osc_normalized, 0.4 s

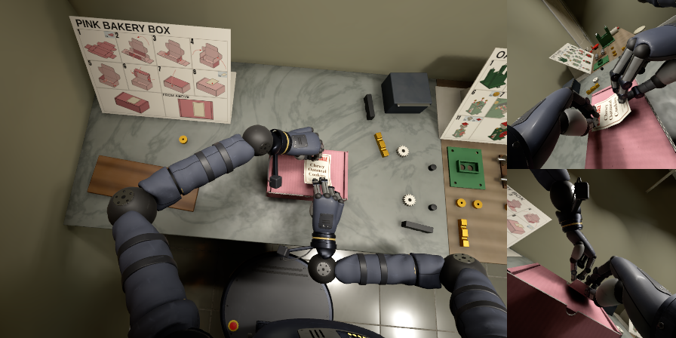R 446 -14 109, 83 1 -56, 56 1 83, 0, tips 15 42 124, 23 52 125, 6 52 125, -10 43 56, -22 42 51. L 526 9 102, 7 -27 -96, -26 93 -28, 0, tips 16 -44 124, 23 -54 125, 6 -51 125, -10 -41 60, -22 -40 55. Base. Camera 245 155 947, 26 1 -97, 10 -100 1

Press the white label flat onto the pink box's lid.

[0.000, -0.001, -0.006, 0.000, 0.000, 0.000, 1.00, -0.007, -0.093, 0.032, 0.013, 0.055, 0.023, 0.007, 0.072, 0.037, 0.000, 0.000, 0.000, 0.000, 0.000, 0.000, -0.006, -0.109, -0.129, 0.017, 0.006, -0.019, 1.00, 0.001, -0.015, -0.006, -0.002, 0.009, -0.001, -0.002, 0.008, -0.005, 0.000, 0.000, 0.000, 0.000, 0.000, 0.000, 0.000, 0.000, 0.000]
